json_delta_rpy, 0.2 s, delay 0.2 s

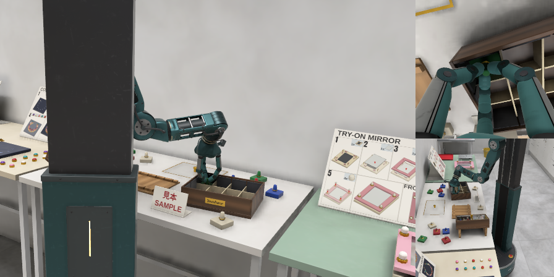R 249 -355 58, 4 -2 -100, -97 -25 -4, 7, tips 0 -10 152, 12 7 152, -10 6 152. Base. Camera -1128 -170 538, 97 -13 -23, -12 -99 6

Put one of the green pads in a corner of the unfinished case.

{"arm": {"position": {"x": 0.1, "y": -0.1, "z": 1.5}, "grip": 0.07, "thumb": {"thumb_x": 0.0, "thumb_y": -2.0, "thumb_z": 0.3}, "index": {"index_x": 1.0, "index_y": 1.6, "index_z": 0.3}, "middle": {"middle_x": -1.0, "middle_y": 1.6, "middle_z": 0.4}}}
